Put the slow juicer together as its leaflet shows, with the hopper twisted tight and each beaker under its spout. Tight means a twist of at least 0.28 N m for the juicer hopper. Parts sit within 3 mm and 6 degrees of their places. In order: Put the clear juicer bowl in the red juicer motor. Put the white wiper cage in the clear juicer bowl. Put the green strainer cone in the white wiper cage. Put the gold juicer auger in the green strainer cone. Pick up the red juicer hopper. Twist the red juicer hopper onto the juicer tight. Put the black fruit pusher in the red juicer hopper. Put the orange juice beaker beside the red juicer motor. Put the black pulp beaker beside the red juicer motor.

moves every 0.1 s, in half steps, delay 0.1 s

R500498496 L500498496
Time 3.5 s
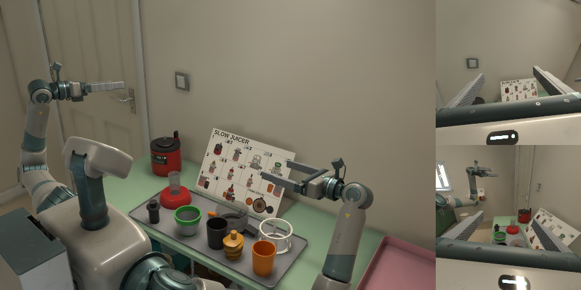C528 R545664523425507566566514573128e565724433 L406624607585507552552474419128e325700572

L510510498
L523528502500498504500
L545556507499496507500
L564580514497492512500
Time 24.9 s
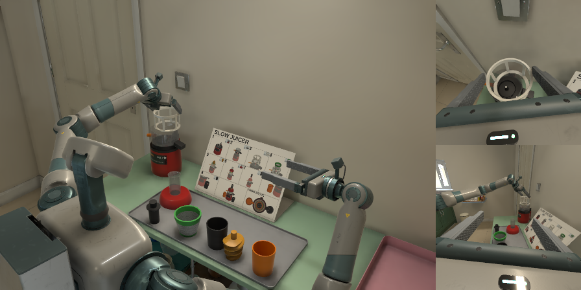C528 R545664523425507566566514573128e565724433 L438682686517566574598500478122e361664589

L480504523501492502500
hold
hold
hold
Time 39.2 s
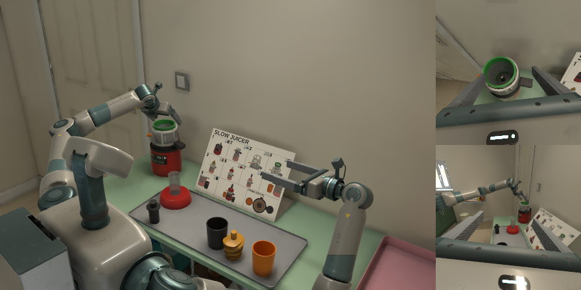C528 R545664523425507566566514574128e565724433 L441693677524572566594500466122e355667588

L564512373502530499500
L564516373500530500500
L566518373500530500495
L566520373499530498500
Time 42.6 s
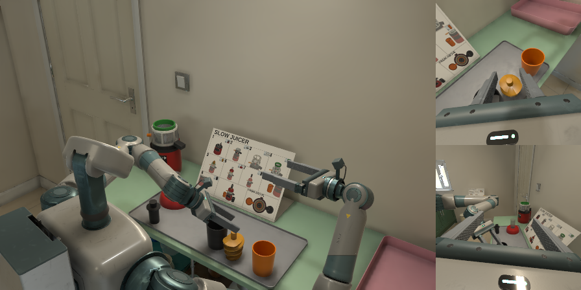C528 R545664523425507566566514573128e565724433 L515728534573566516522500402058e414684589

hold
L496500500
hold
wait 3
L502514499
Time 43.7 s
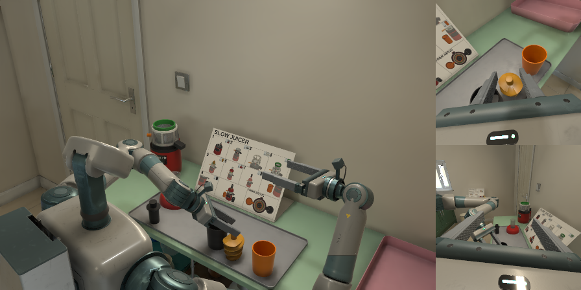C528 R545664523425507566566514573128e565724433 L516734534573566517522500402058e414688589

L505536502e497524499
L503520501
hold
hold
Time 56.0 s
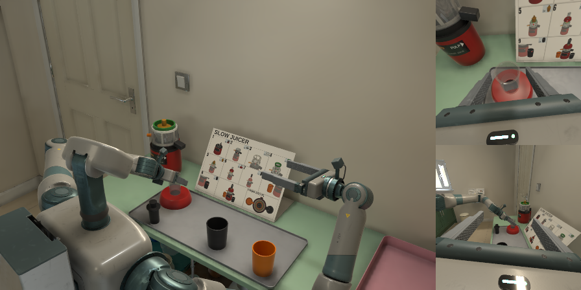C528 R545664523425507566566514573128e565724433 L454741625533566568590500456090e347685586

L499498498500500500460
L499496498500500500460
L499496498500500500483
hold
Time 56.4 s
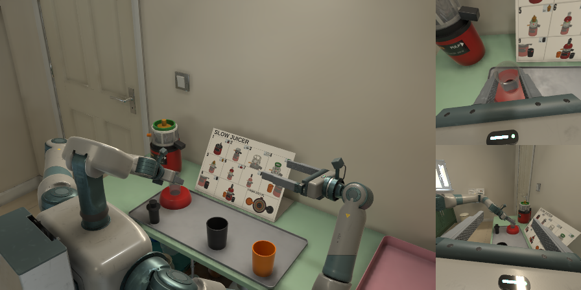C528 R545664523425507566566514573128e565724433 L454741625533566568590500456051e347685586

hold
L501492497
L499472498500498500500e506484504
L499444498500494500500
L494408505500484500500
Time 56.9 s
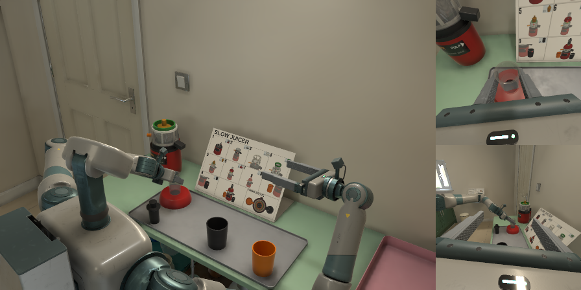C528 R545664523425507566566514573128e565724433 L453740625533566568590500456051e347685586

L488380512500476500500
L482366524502468499500
L479362534502466499500e542448513
L476364542502464499500e544442513
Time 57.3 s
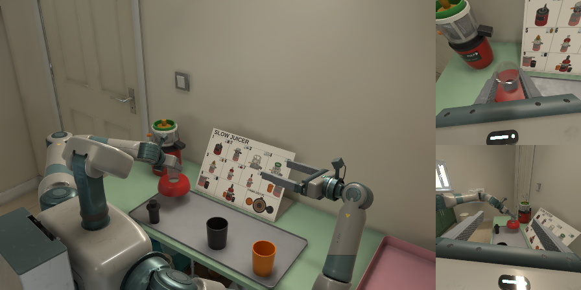C528 R545664523425507566566514573128e565724433 L452722627525566571594500467051e351678587

L473364550502464499500
L472370558500462500500
L468372564500460500500
L467378571502460499500
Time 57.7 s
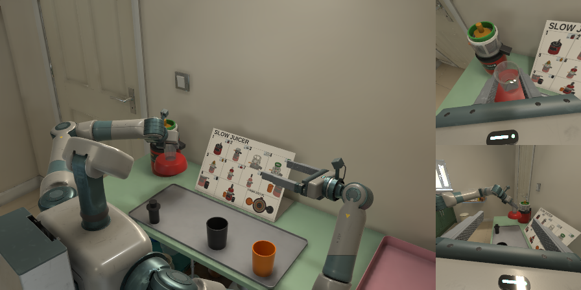C528 R545664523425507566566514573128e565724433 L448700636509566575599500488051e358669589

L465384576502458499500
L465390585503456501500
L467398593503454501500
L466412602503454501500e583438498
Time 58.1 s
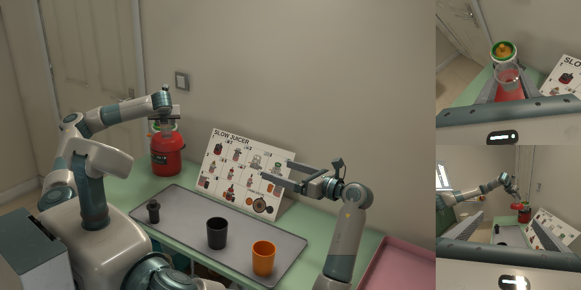C528 R545664523425507566566514573128e565724433 L442680650491567574599500513051e368661590

L468426610503456501500e590434493
L469444617504460500500e593444491
L472464617504466500500
L476486613504474500500
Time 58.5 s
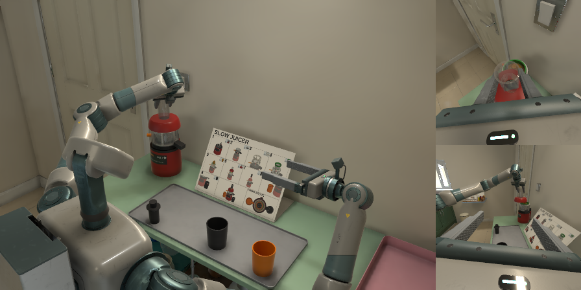C528 R545664523425507566566514573128e565724433 L437667668471567568592501538051e383650590

L480502607504484500500
L485512585503492501500
L489514561
L492510535
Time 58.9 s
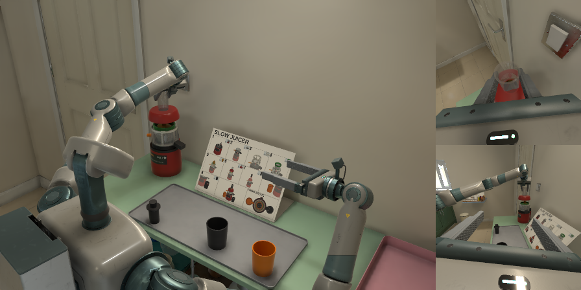C528 R545664523425507566566514573128e565724433 L433667687463567564587500550051e398648588

L496504515503500501500
L497500504503500501500
hold
hold
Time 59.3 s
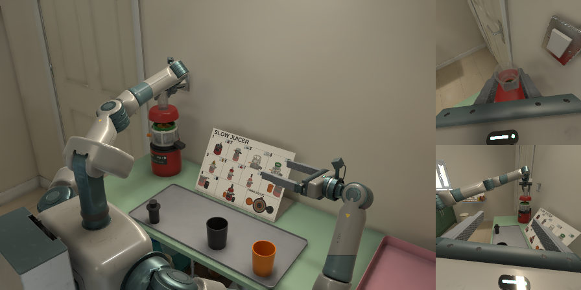C528 R545664523425507566566514573128e565724433 L433668692462566565586500550051e402648588

hold
hold
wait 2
L499514494
L500534491
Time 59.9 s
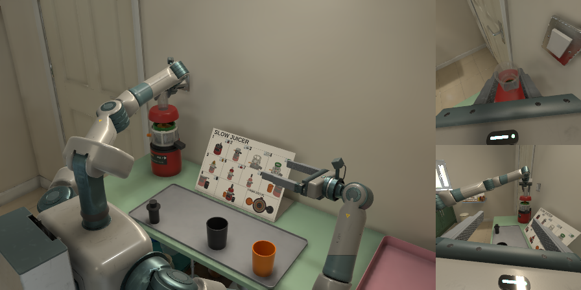C528 R545664523425507566566514573128e565724433 L433669692462566565586500550051e402649588

L499552494
L500560496
L498558496
L500550496
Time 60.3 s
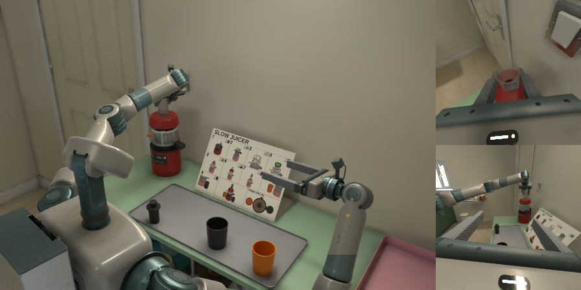C528 R545664523425507566566514573128e565724433 L433678691462566565586500550051e399653590

L500538496
L498528496
L498516496
hold
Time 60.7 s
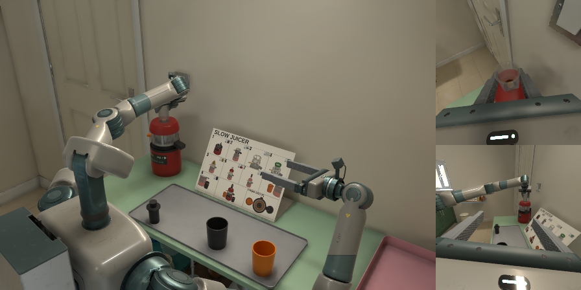C528 R545664523425507566566514573128e565724433 L433685691462565566586500550051e396657591

hold
hold
L502502495500508500500
L502502495500518500500
L503502496500530500500
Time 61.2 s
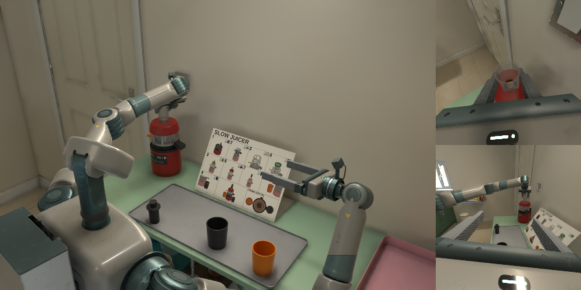C528 R545664523425507566566514573128e565724433 L433685692462565566587500550051e396658591

L505504497498538501500
L505504497498544501500
L505504497498546501500
L507504497498548501500
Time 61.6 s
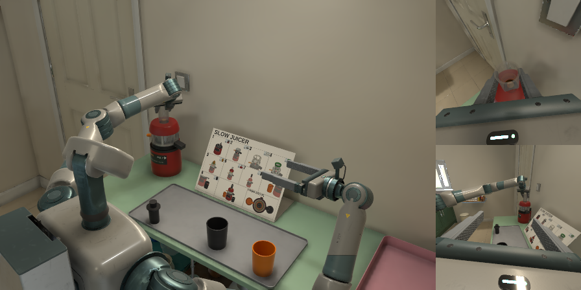C528 R545664523425507566566514574128e565724433 L433685692476565572595500531051e384659592

L507504497498548501500
L507504497498548501500
L508504494498546501500
L508504494498546501500
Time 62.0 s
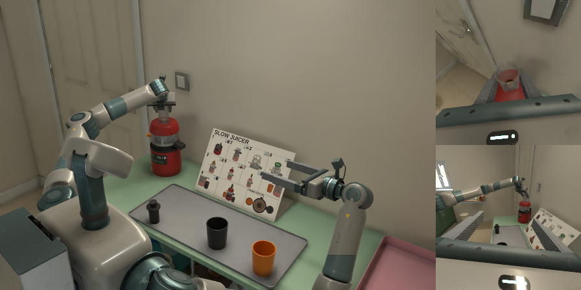C528 R545664523425507566566514573128e565724433 L434685692497565576600500504051e370661591

L508504494500548500500
L507504492498548501500
L507504492498548501500
L507504492498548501500
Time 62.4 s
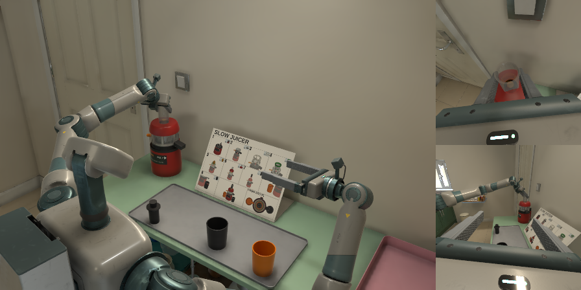C528 R545664523425507566566514573128e565724433 L435685692518565573597500476051e361664589

L509504491498548501500
L507504492498546501500
L506504490498546501500
L508504489498546501500
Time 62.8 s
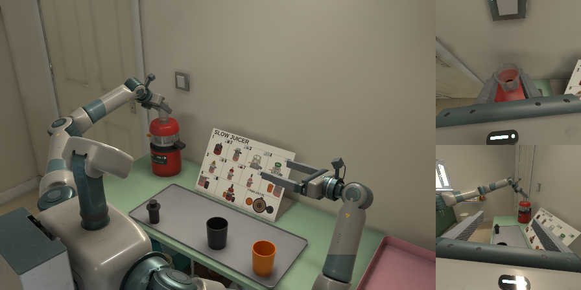C528 R545664523425507566566514573128e565724433 L436685692538565566587500450051e355666588

L508504489498548501500e510504502
L508504489498548501500e520500504
L506504488500546500500
L506504488500542500500
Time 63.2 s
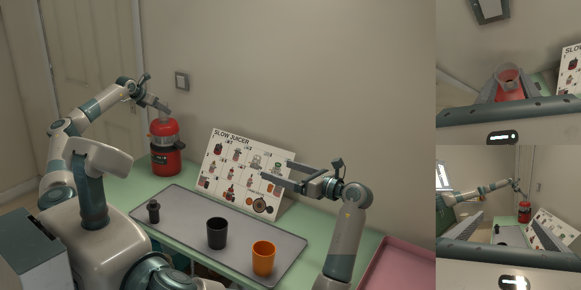C528 R545664523425507566566514573128e565724433 L437686691554565553570500429051e355667588

L506504488500536500500
L506504490500530500500
L505504491500524500500
L505504491500520500500
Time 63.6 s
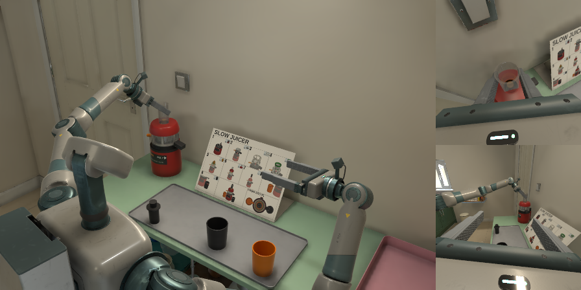C528 R545664523425507566566514573128e565724433 L438686690564565540553500416051e360667589

L505504491500516500500
L506504490500514500500
L500496496500498500500
hold
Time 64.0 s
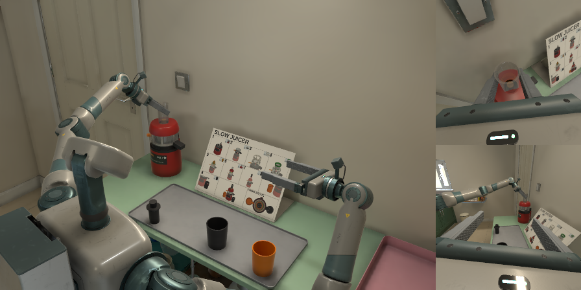C528 R545664523425507566566514573128e565724433 L438686690566565537549500413051e362666590

hold
hold
hold
L503498496500500500527
